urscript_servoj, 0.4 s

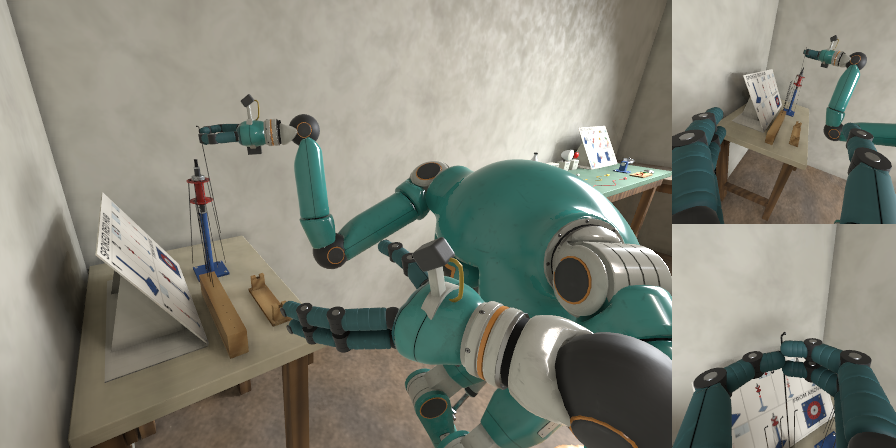R joints 91 8 23 118 -12 -87 81, 671 -259 426, 99 -11 -6, -11 -99 1, 0, tips 0 -8 129, 12 5 130, -12 5 130. L joints 35 57 40 128 -68 64 -96, 450 239 329, 51 -85 -11, -82 -52 21, 126, tips 0 75 145, 12 -74 147, -12 -74 147. Torso joints 326. Base. Camera 534 548 525, -20 -91 -37, -98 21 2
servoj([1.5965, 0.1414, 0.4004, 2.0568, -0.2009, -1.5223, 1.4128]) # right
rq_move(255) # right
set_thumb([0.000, -0.008, 0.129]) # right
set_index([0.012, 0.005, 0.130]) # right
set_middle([-0.012, 0.005, 0.130]) # right
servoj([0.6189, 0.9993, 0.7015, 2.2402, -1.1946, 1.1177, -1.6718]) # left
rq_move(0) # left
set_thumb([0.000, 0.075, 0.145]) # left
set_index([0.012, -0.074, 0.147]) # left
set_middle([-0.012, -0.074, 0.147]) # left
set_torso([0.326])
set_base([0.000, 0.000, 0.0000])

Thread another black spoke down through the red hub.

servoj([1.8417, 0.3842, 0.6197, 1.7810, 0.1594, -1.6780, 1.2346]) # right
rq_move(254) # right
set_thumb([0.000, -0.006, 0.128]) # right
set_index([0.012, 0.004, 0.129]) # right
set_middle([-0.012, 0.004, 0.130]) # right
